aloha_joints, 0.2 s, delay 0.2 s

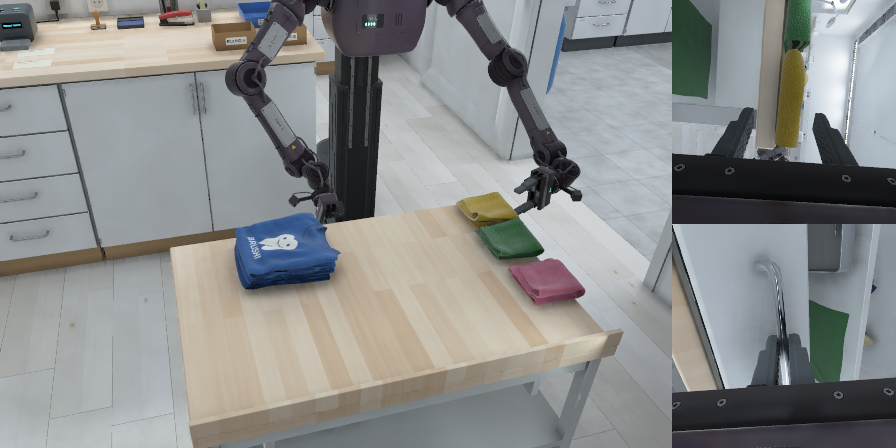R joints 39 43 -115 79 47 -36 -11, 503 -239 705, 87 1 -49, -49 -1 -87, 10. L joints 41 30 -79 19 18 81 -28, 592 255 813, 38 -92 -8, 0 -8 100, 60. Torso joints 762. Base. Camera 1842 -619 1713, -79 23 -56, 27 96 2
[0.719, 0.518, -1.374, 0.336, 0.318, 1.415, -0.482, 0.55, 0.685, 0.756, -2.000, 1.386, 0.828, -0.622, -0.189, 0.09, 0.762, 0.000, 0.000, 0.000]

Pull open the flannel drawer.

[0.720, 0.518, -1.375, 0.336, 0.318, 1.415, -0.482, 0.55, 0.673, 0.762, -2.009, 1.402, 0.853, -0.626, -0.206, 0.00, 0.762, 0.000, 0.000, 0.000]
